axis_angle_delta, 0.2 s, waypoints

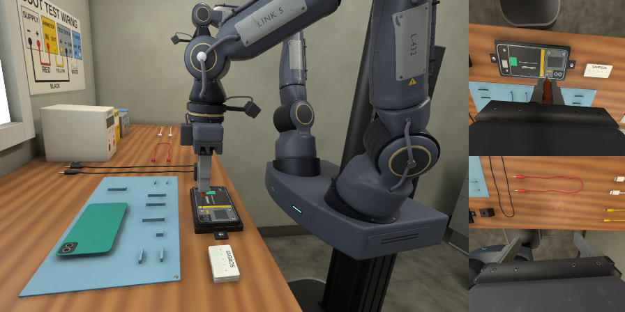R 362 -361 1070, 0 0 -100, 0 -100 0, 110. L 446 124 898, 0 0 -100, 11 99 0, 14. Camera 550 571 1085, -33 -90 -27, -94 32 7

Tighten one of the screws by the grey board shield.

right position: 0.0 0.0 0.0; rotation: -0.69 -0.72 -0.04 0.1
left position: 0.0 0.0 0.1; rotation: 0.00 0.01 -1.00 31.9; gripper: 0.0
